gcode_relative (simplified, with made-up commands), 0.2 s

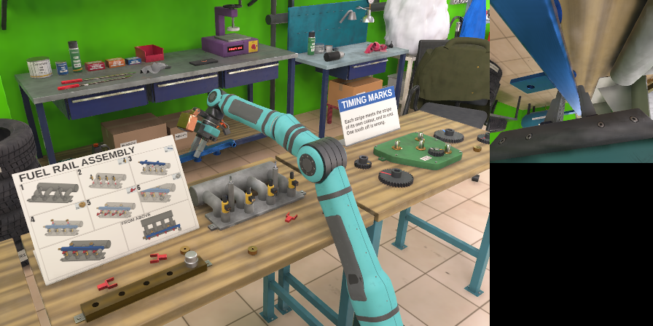R 920 101 116, -2 60 -80, -100 -2 0, 25. Base. Camera -399 882 816, 71 -55 -44, -62 -78 -2

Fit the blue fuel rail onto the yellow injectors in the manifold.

G91 G1 X-21.2 Y-40.8 Z14.0 A0.1 B0.0 C-0.9 S0.4
